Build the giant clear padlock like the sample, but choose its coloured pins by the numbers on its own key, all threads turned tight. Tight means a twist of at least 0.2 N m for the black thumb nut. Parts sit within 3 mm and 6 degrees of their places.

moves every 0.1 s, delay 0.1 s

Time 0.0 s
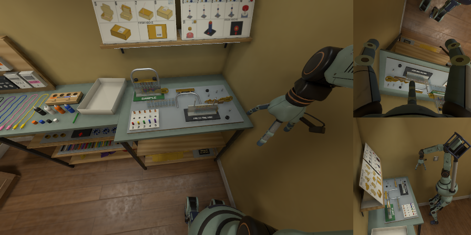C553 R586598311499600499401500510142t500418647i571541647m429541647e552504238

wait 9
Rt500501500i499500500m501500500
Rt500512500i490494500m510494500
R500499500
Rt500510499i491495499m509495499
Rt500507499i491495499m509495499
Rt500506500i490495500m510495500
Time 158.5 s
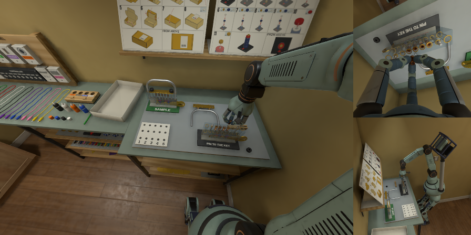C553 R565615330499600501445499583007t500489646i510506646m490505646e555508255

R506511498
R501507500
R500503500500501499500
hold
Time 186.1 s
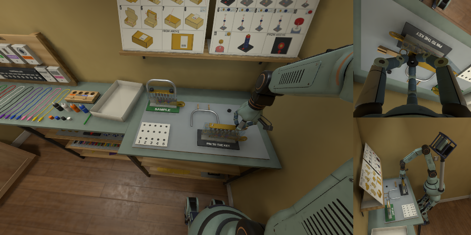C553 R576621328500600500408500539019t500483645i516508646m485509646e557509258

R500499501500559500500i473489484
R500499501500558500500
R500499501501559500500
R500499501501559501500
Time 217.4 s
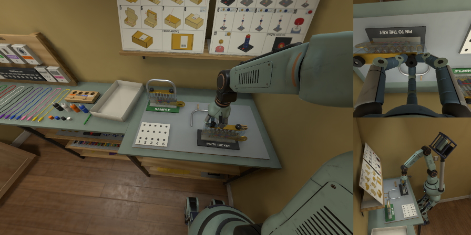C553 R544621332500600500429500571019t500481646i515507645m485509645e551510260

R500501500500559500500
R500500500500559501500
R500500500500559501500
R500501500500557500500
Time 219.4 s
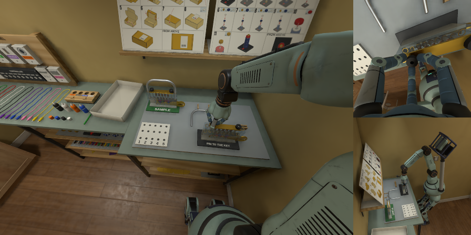C553 R545621332500600500565500424026t500478646i518510646m482510646e551510260

R500500500500441499500
R500500500500441500500t500501500
R500500500500442500500
R500500500500441499500t500499500i502502500m498502500
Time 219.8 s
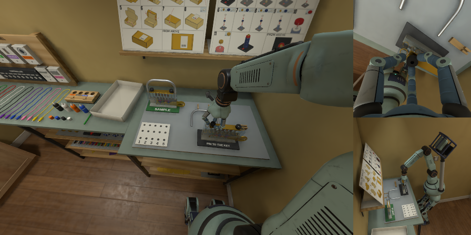C553 R545621332500600500599500515027t500478646i519510646m481510646e551510259

R500500500500442499500
R500500500500442500500
R500500500499441500500
R500500500500441499500t500499501i501501501
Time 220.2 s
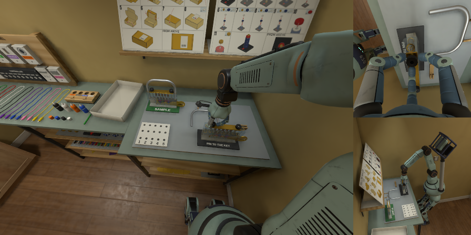C553 R545621332500600500551500586031t500476646i521511646m479512646e551510260

R500500500500441499500
R500500500500441499500m499501501
R500500500500442500500
R500500500500440500500
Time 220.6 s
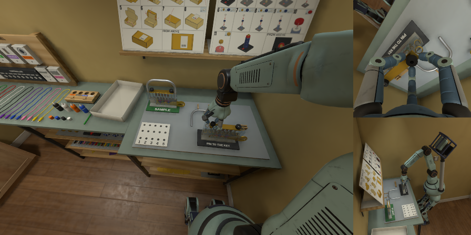C553 R545621332501600500476500597033t500475647i522512647m479512646e551510259

R500500500500442499500
R500500500500442499500
R500500500500441499500
R500500500500442499500
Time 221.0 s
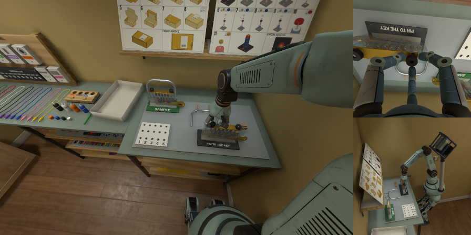C553 R545621332500600501409500541034t500475647i522512647m478513647e551510259

R500500500500441499500
R500500500500440499500
R500500500500441499500
R500500500500442500500t500505500i495497500m505497500
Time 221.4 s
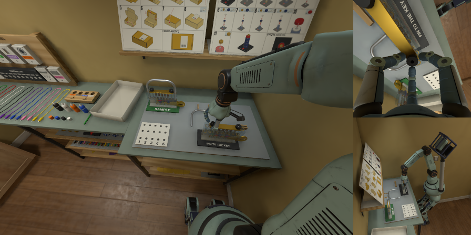C553 R545621332500600501411500455034t500475647i522512647m478513647e551510259

R500500500500441500500
R500500500500444499500t500505500i495497500m505497500
R500500500500466499500t500503499i496498498m504498498
Rt500509496i488492494m512493494
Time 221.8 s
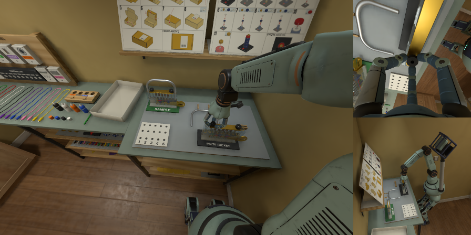C553 R545621332500600500477500403025t500480647i518511647m482510647e551510259

R500500500500498500500t500516492i479487487m521488487
R500500500t500515493i481487489m518489489
Rt500514493
R500499501500504500500i483487489m517490490
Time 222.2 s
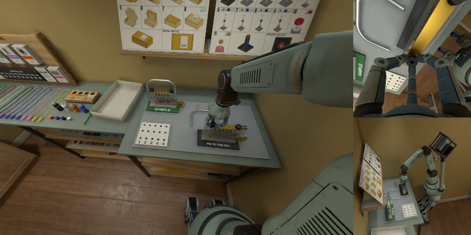C553 R545621332500600500487500401020t500482646i515511646m485509646e551510259

R500500501500524500500
R500500501500544501500t500515492i482487488m518489488
R500499500500553501500t500517491i479486486m520487487
R501499500500555500500t500519490i476485484m522485485
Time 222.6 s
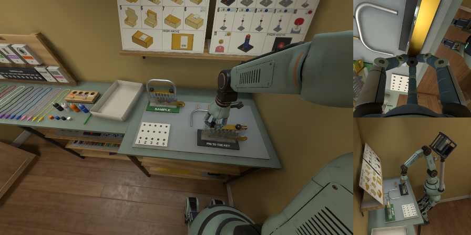C553 R545621332500600500455500411020t500482646i516510646m486510646e551510259

R501500500500556500500t500520489i475484482m523484484
R500499500500555501500
R501499500500554501500m522484484
R501499500500555500500
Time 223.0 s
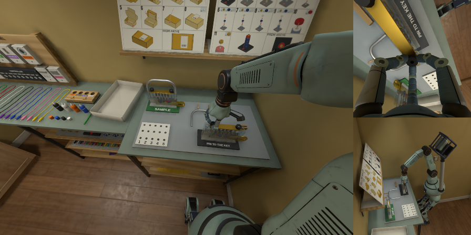C553 R545621332500600500404500474019t500482646i516509646m486509645e551510259

R500499500500556500500
R500499500500555501500
R501499500500555501500
R500499500500554500500
